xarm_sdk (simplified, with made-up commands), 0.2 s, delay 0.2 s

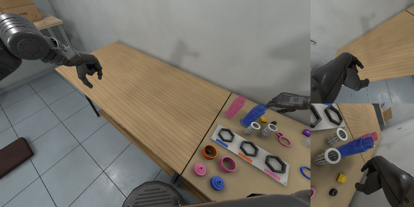R 410 -663 904, 35 -23 -91, 56 83 0, 24, tips 15 20 125, 16 74 125, 6 43 74, -10 40 66, -22 39 60. L 474 178 1114, 0 0 -100, -88 48 0, 22, tips 15 -21 125, 15 -73 126, 7 -43 74, -10 -40 66, -21 -39 60. Base. Camera 74 -10 1428, 64 -7 -77, -11 -99 0
right.set_servo_cartesian([409.9, -662.8, 903.9, 179.8, 24.9, 146.0])
right.set_gripper_position(208)
right.move_thumb(15.3, 19.9, 124.6)
right.move_index(15.6, 73.8, 125.2)
right.move_middle(6.4, 43.2, 73.9)
right.move_ring(-9.9, 40.1, 65.7)
right.move_little(-21.6, 39.3, 59.6)
left.set_servo_cartesian([473.8, 178.3, 1114.0, -179.7, 0.0, -118.8])
left.set_gripper_position(195)
left.move_thumb(15.2, -21.2, 124.6)
left.move_index(15.0, -73.4, 125.9)
left.move_middle(6.5, -43.2, 74.1)
left.move_ring(-9.6, -39.9, 65.7)
left.move_little(-21.2, -39.2, 59.6)
base.move(0.0, 0.0, 0.0)

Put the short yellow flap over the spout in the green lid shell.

right.set_servo_cartesian([410.5, -662.3, 856.5, 179.9, 25.1, 146.1])
right.set_gripper_position(211)
right.move_thumb(15.4, 20.0, 124.6)
right.move_middle(5.9, 43.5, 74.2)
right.move_ring(-9.9, 40.1, 66.1)
right.move_little(-21.3, 39.3, 59.9)
left.set_servo_cartesian([473.9, 178.4, 1114.0, -179.8, -0.1, -118.8])
left.set_gripper_position(193)
left.move_thumb(15.1, -20.8, 124.6)
left.move_index(14.9, -72.9, 125.8)
left.move_middle(6.5, -43.2, 74.2)
left.move_ring(-9.6, -40.0, 65.3)
left.move_little(-21.1, -39.3, 60.0)
